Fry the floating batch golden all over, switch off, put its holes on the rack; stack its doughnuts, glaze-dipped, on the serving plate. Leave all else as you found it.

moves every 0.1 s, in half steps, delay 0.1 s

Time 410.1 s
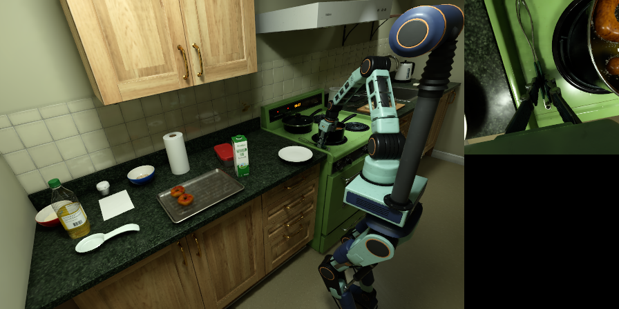C527 R634673597486597520582500557016e656545520

R500476500
R500450500
R505434495500496492500
R512430490501492484500
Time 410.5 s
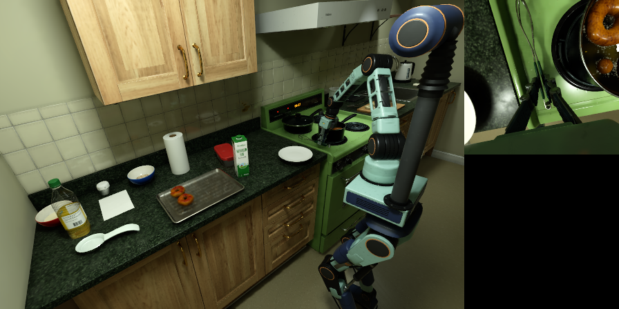C527 R634664597488597520582498558016e654541515

R519434488501488476500e476470460
R523440486500484469500
R524442491499482467500
R524440493499482465500
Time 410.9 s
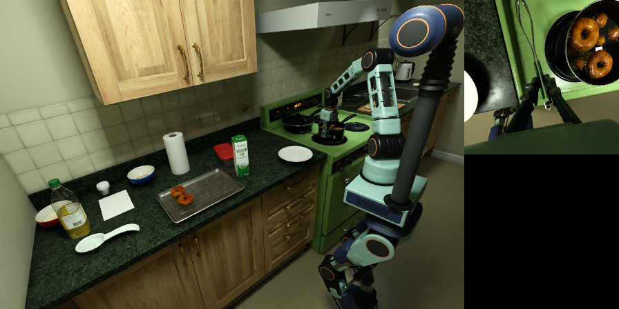C527 R639650594506598520573482566016e648535507

R523438499499482465500
R522440501501482465500
R521440506501484465500
R518440510501484465500
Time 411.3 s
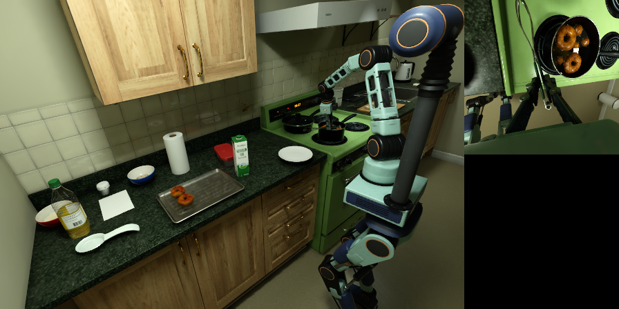C527 R644636594529593523556464575016e643532502

R520440512501484465500
R519440514501482465500
R517442516501482465500
R515444517501484465500
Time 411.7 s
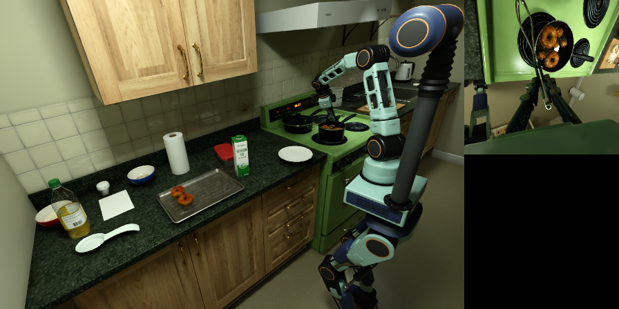C527 R648623597548583529535452580016e639531500

R512448519501484465500
R510450520501482465500
R510452520501482465500
R508454518501484465500
